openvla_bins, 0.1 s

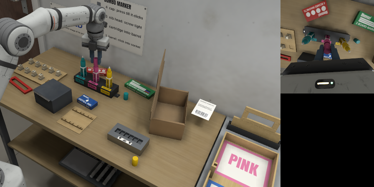R -202 -150 1225, -9 78 62, 97 21 -12, 21. Base. Camera 819, 9 -78 -63

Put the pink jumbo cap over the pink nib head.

128 130 130 128 128 128 0 128 128 128
